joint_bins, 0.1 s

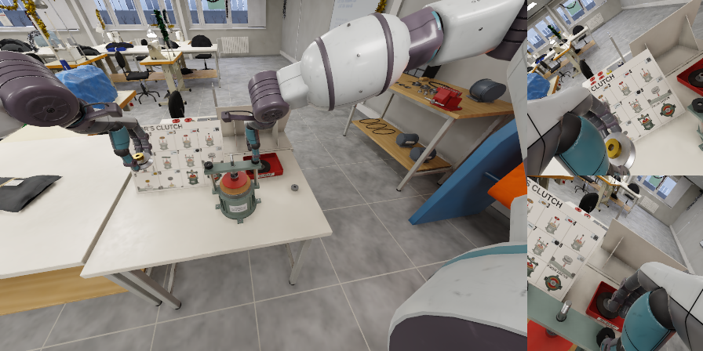R joints -25 126 46 124 62 -66 94, 685 -255 265, 0 1 -100, 95 -31 0, 43, tips 22 27 153, 33 90 154, 9 90 154. L joints 122 46 -88 111 67 -69 52, 749 85 316, 1 -1 -100, -95 31 -1, 49, tips 21 -23 153, 34 -92 154, 9 -92 154. Torso joints 432. Camera 212 -38 631, 65 -35 -68, -47 -88 0

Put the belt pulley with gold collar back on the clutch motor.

128 128 128 128 128 128 128 93 128 128 128 128 128 128 128 128 128 128 128 128 128 128 128 128 73 128 128 128 128 128 128 128 128 128 128
